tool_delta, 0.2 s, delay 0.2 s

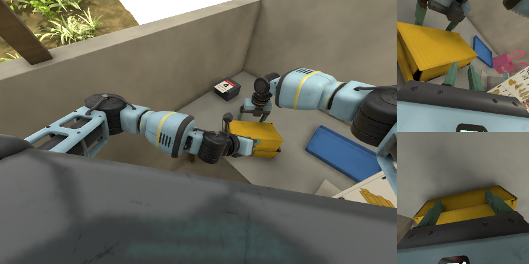R 258 517 419, 0 100 -4, 100 -1 -9, 100. L 201 427 251, 79 48 38, 61 -53 -59, 26. Base. Camera 589, 0 83 56, 100 0 0

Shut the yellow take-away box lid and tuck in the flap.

R500500500 L509498502500500500500 B500500500
